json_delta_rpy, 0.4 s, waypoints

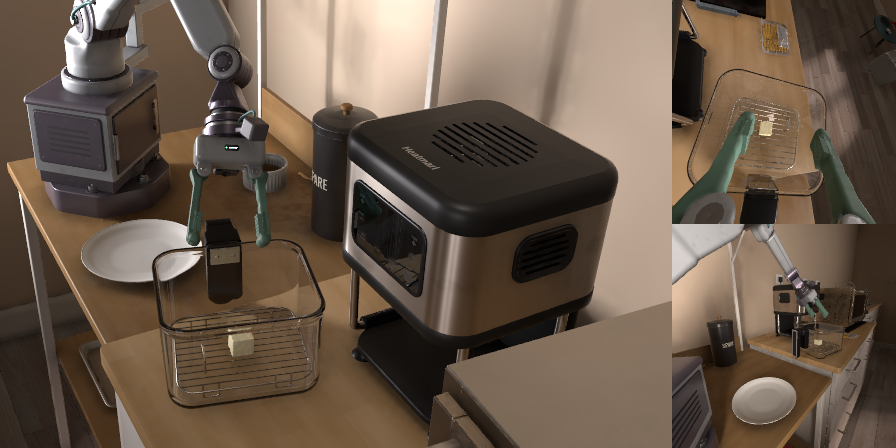R 431 -460 991, 21 -62 -76, -89 -44 10, 70. Camera 782 -1328 1548, -21 84 -50, 96 26 4

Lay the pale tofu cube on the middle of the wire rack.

{"arm": {"position": {"x": -18.3, "y": 18.8, "z": 38.9}, "rotation": {"roll": -4.3, "pitch": -7.7, "yaw": 3.8}}}
